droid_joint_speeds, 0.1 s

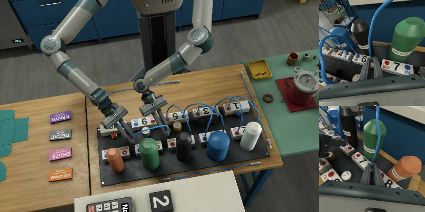R joints 65 52 -86 91 66 -27 10, 763 -260 918, 61 44 -66, 59 -81 0, 11. L joints 82 -11 -114 66 44 -84 114, 752 -86 927, 68 32 -67, 40 -92 -3, 12. Torso joints 795. Base. Camera 1499 -174 2326, -54 5 -84, 16 99 -5

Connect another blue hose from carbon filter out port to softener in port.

[0.00, -0.16, -0.01, -0.20, 0.04, 0.03, -0.06, 1.00, -0.12, -0.03, -0.01, -0.30, -0.07, 0.13, -0.01, 1.00, 0.000, 0.000, 0.000, 0.00]
